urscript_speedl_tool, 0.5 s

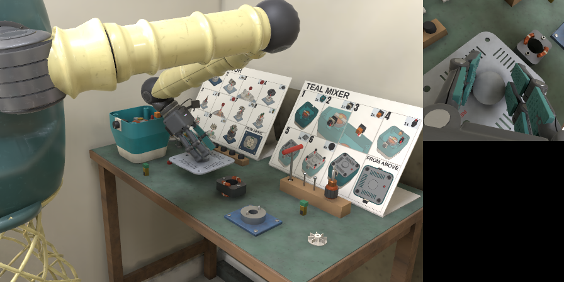R -22 496 1238, 63 74 -21, -31 -1 -95, 47. Camera 1383, 0 35 94, 100 0 0

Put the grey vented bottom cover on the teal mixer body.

speedl(in_tool([0.012, -0.001, -0.012, 0.01, 0.00, -0.02]), a=5)
rq_move(168)
